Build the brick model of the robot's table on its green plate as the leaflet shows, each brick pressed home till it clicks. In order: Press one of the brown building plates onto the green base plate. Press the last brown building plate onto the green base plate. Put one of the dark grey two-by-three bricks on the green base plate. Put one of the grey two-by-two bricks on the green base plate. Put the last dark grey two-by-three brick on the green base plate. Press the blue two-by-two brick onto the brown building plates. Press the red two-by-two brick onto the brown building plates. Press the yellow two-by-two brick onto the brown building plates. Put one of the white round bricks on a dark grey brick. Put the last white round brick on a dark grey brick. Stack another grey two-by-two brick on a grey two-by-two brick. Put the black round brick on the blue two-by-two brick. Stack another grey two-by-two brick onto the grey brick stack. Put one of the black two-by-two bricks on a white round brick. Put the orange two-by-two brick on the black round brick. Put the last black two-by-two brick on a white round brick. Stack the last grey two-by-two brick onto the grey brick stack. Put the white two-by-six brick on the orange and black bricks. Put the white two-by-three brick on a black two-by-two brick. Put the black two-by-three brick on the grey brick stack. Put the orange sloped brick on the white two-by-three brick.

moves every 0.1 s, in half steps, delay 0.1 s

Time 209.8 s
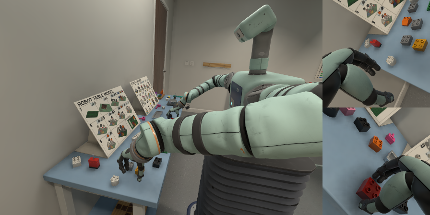C519 R529614515500600500401500510046t513510604i517568605m503569605e613542545 L483586343500600500579501439046t513490604i518431605m503432605e554511287

Ri500495500m500495500
Rt500505500i500495500m500495500
Rt500504500i500495500m500495500
Ri500495500m500495500
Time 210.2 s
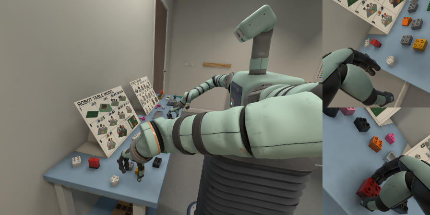C519 R529614515500600500401500510035t513516604i517563605m503563605e613542545 L483586343500600500579501439046t513490604i518431605m503432605e554511287

Rt500503500i500495500m500495500
Rt500499500i500495500m500495500
Rt500505499i500497499m500499499
Rt501518496i500491497m500496498
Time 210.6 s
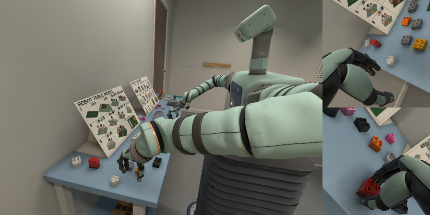C519 R529614515500600500401500510029t513517605i517558606m503558606e613541545 L483586343500600500579501439046t513490604i518431605m503432605e554511287

Rt503529491i500485495m500493497
Rt503529490i499483494m500491497
Rt503529490i499481494m500489497
hold
